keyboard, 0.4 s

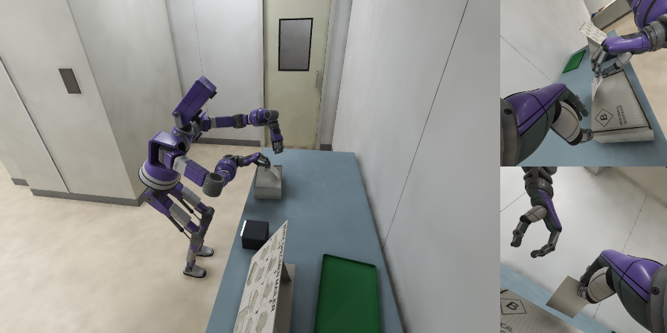R 68 822 1296, 82 56 -8, 56 -83 -8, 0, tips 15 42 123, 21 53 125, 5 54 125, -12 50 120. L 125 811 1439, 1 100 -5, -27 5 96, 26, tips 15 -26 124, 21 -67 126, 4 -67 125, -13 -68 121. Base. Camera 995, -2 54 84, 100 4 0

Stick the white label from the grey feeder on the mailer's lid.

R> a12 f33 w2 q1 j1 L> a3 f23 s87 e11 x1
